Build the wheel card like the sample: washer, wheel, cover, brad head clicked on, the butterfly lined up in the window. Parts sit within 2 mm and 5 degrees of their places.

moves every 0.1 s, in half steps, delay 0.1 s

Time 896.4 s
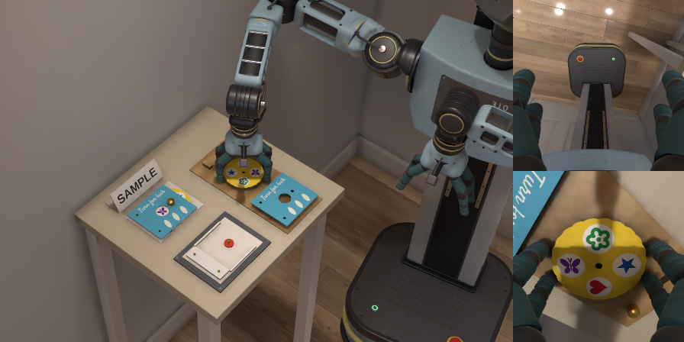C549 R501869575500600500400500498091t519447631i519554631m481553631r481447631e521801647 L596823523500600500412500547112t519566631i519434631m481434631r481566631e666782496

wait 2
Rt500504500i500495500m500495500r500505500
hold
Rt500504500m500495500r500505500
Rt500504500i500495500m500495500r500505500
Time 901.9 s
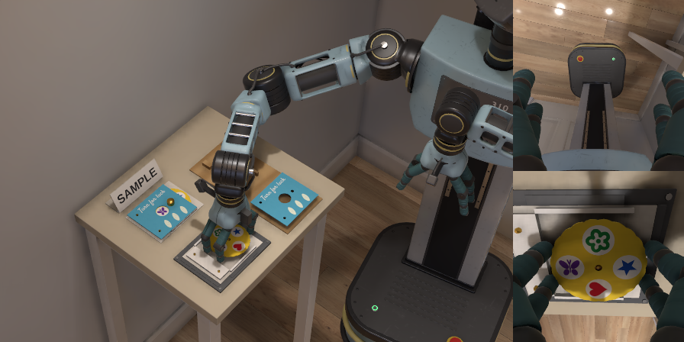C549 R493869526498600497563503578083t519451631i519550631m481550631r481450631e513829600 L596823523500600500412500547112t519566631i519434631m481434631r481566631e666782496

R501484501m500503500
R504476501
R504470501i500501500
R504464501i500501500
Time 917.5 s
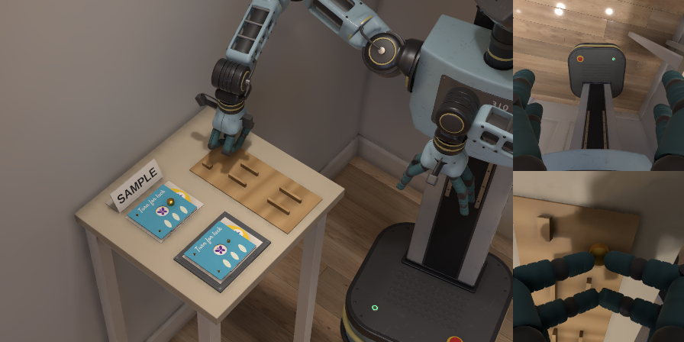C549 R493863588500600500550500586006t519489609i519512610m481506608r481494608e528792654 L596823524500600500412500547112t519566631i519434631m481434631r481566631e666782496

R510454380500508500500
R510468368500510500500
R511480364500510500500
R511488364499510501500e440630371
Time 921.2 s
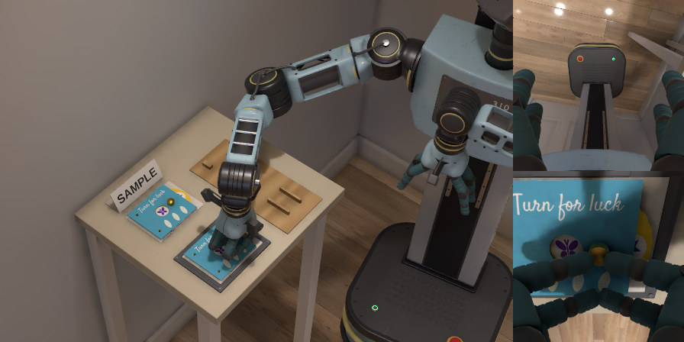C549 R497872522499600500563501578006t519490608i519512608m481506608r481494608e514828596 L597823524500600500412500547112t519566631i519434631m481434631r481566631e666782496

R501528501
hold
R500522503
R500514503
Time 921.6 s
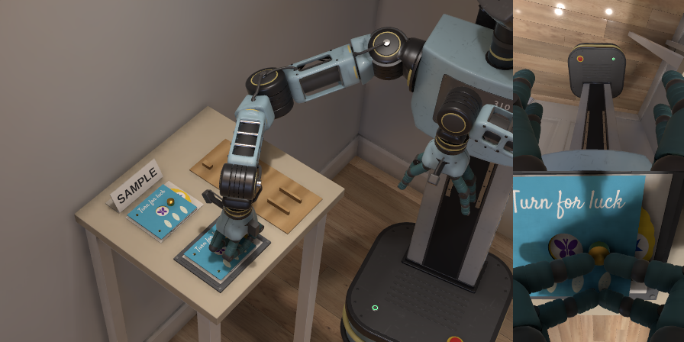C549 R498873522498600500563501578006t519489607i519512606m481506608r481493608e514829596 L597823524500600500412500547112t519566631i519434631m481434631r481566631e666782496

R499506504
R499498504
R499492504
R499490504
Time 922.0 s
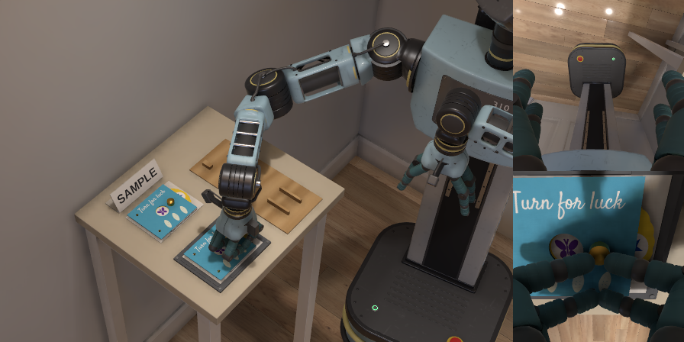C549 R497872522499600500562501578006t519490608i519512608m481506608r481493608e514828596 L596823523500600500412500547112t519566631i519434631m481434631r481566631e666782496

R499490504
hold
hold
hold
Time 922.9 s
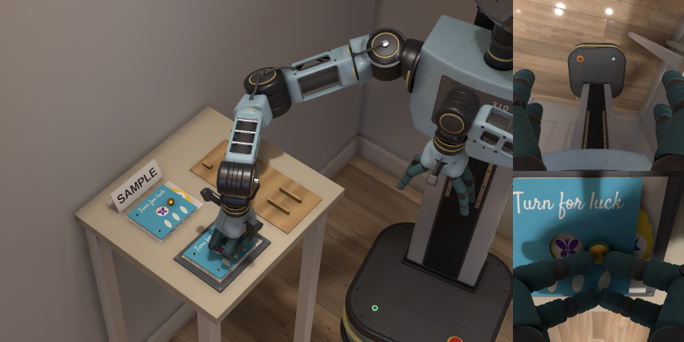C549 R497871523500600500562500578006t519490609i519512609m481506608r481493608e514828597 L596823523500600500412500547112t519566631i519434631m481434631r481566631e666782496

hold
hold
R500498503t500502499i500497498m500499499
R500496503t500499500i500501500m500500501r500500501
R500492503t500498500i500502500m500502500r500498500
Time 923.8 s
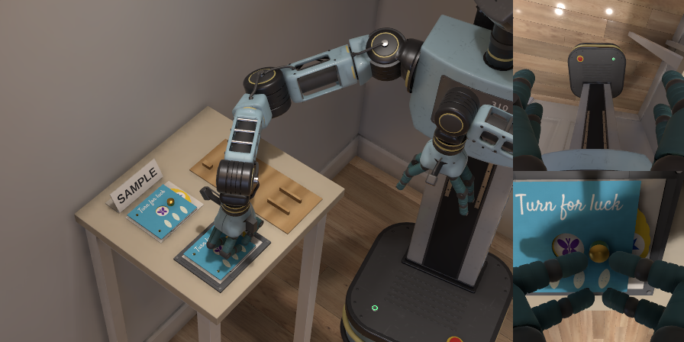C549 R497869523500600500563500578024t519480609i519520609m481516609r481483608e514827597 L596823523500600500412500547112t519566631i519434631m481434631r481566631e666782496

R503430500
R503416500
R503410500e495454485
R504414501e495452485
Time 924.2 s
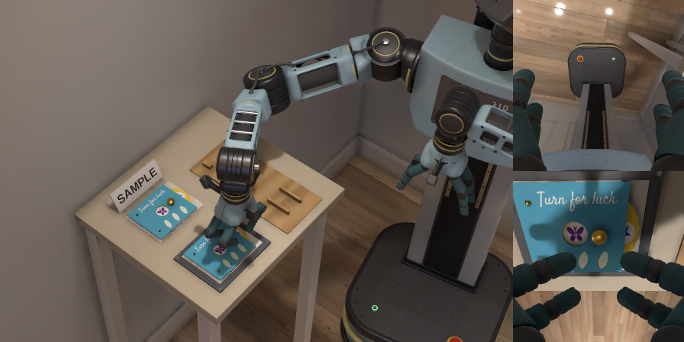C549 R497858523500600500563501578033t519476609i519525609m481525609r481476609e513823595 L596823523500600500412500547112t519566631i519434631m481434631r481566631e666782496

R503424503r500499500e496450490
R503448503e497462492
Re498476493
hold
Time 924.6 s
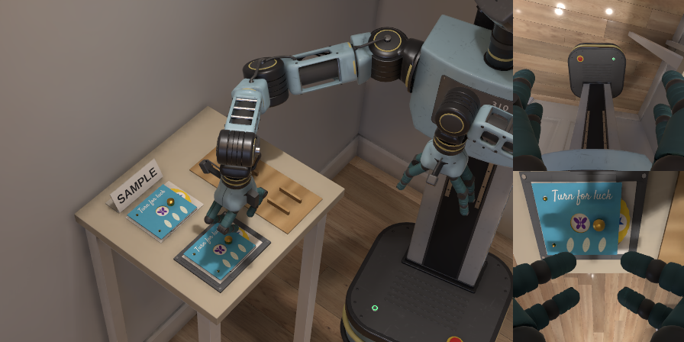C549 R497848523500600500563500578033t519475609i519525609m481525609r481475609e513817594 L596823523500600500412500547112t519566631i519434631m481434631r481566631e666782496

hold
hold
hold
hold
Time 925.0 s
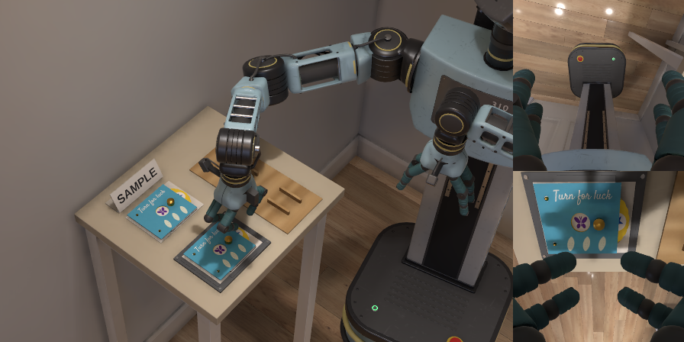C549 R497848523500600500563500578033t519475609i519525609m481525609r481475609e512816594 L596823523500600500412500547112t519566631i519434631m481434631r481566631e666782496

hold
hold
hold
hold
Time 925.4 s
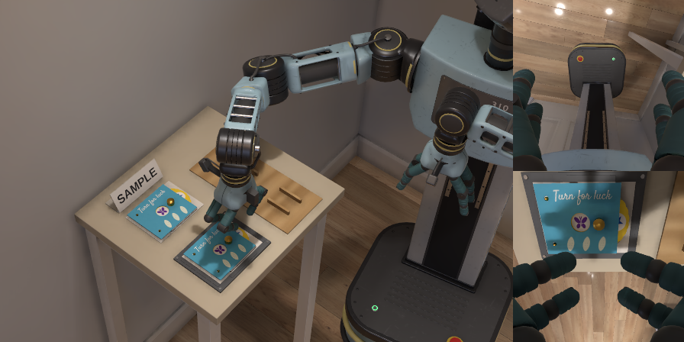C549 R497848523500600500563500578033t519475609i519525609m481525609r481475609e512816594 L596823523500600500412500547112t519566631i519434631m481434631r481566631e666782496

done
